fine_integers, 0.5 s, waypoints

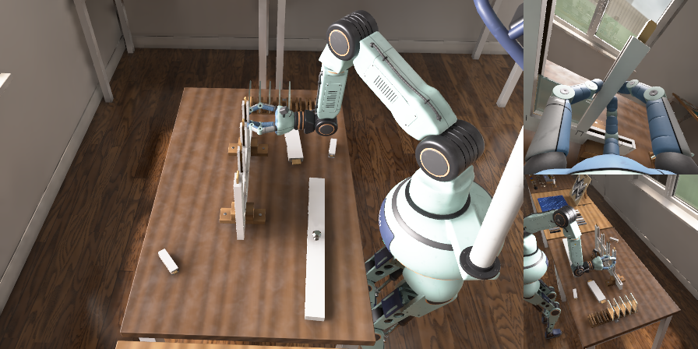R 496 -311 176, 100 1 -1, 1 -100 0, 21, tips 0 -21 147, 14 10 145, -14 10 146. Base. Camera 414 805 1097, 2 -69 -72, -100 -3 0
49642,-31086,17636,-22259,-125,-22091,2095,0,-2090,14683,1392,1034,14548,-1368,1040,14563,0,0,0

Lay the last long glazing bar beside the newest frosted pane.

49642,-31087,17236,-22184,36,-22017,3481,0,-3137,14581,2034,1441,14457,-1928,1442,14451,0,44,1
